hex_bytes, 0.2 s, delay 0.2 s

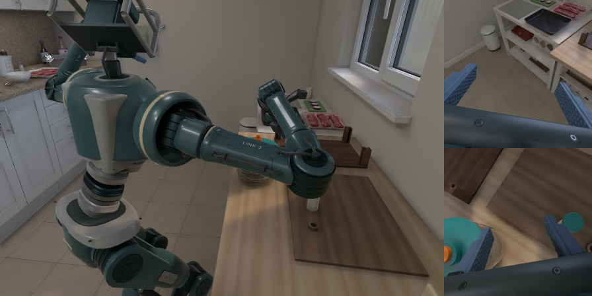R 239 362 842, 47 81 34, 58 1 -82, 72. L -359 147 1238, 59 47 66, 57 33 -75, 110. Base. Camera 590, 0 43 90, 100 -1 0

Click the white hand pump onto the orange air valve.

7699E093C7A180D897583800800800800800800000800800800
